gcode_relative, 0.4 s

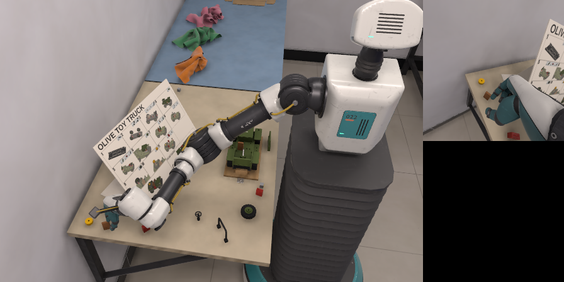R 340 -710 862, 18 -22 -96, -77 -64 0, 11, tips 15 28 124, 16 65 126, 6 44 74, -10 40 66, -22 39 59. Base. Camera 947 -275 1877, -70 -13 -70, -17 99 -1

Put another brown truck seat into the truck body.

G91 G1 X-25.5 Y-19.4 Z-7.7 A-1.1 B-0.8 C-11.9 S10.7
